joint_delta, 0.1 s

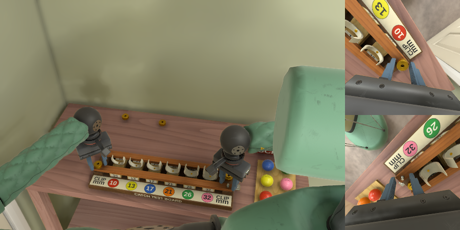R joints 69 32 -95 121 -114 86 -45, 555 4 65, 1 0 -100, 69 72 1, 37. L joints 37 64 -49 109 68 -88 61, 672 445 65, 0 0 -100, -40 92 0, 37. Torso joints 811. Base. Camera -148 223 1022, 74 -4 -67, -6 -100 -1

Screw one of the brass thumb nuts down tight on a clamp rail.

R535498462500515469233500 L480492527500492490777499 B500500500
